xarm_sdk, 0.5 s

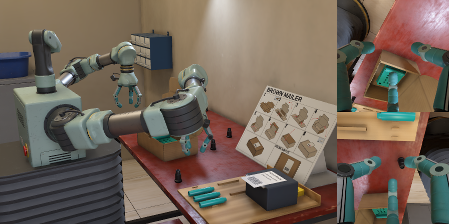R 427 -272 142, 1 4 -100, -82 57 2, 44, tips 0 -30 147, 26 15 147, -26 15 146. L 439 310 170, 0 0 -100, 55 83 0, 67, tips 0 41 144, 36 -20 144, -36 -20 144. Base. Camera -209 -1326 604, 44 86 -26, 88 -47 -3
right.set_servo_cartesian([427.3, -271.8, 141.6, 179.1, 2.1, -124.6])
right.set_gripper_position(266)
right.move_thumb(0.0, -30.3, 146.8)
right.move_index(26.0, 15.2, 146.5)
right.move_middle(-26.2, 14.8, 146.4)
left.set_servo_cartesian([439.3, 310.1, 170.5, -180.0, 0.1, 146.5])
left.set_gripper_position(400)
left.move_thumb(0.0, 41.4, 143.6)
left.move_index(36.1, -20.4, 143.9)
left.move_middle(-36.1, -20.4, 143.7)
base.move(0.0, 0.0, 0.0)

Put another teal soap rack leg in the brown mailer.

right.set_servo_cartesian([413.6, -345.6, 96.0, 179.9, 0.1, -126.6])
right.move_thumb(0.0, -30.3, 146.9)
right.move_index(26.1, 15.3, 146.5)
right.move_middle(-26.3, 14.8, 146.3)
left.set_servo_cartesian([439.3, 309.9, 170.5, -180.0, 0.1, 146.5])
left.set_gripper_position(398)
left.move_thumb(0.0, 41.2, 143.6)
left.move_index(36.0, -20.3, 144.0)
left.move_middle(-36.1, -20.2, 143.7)
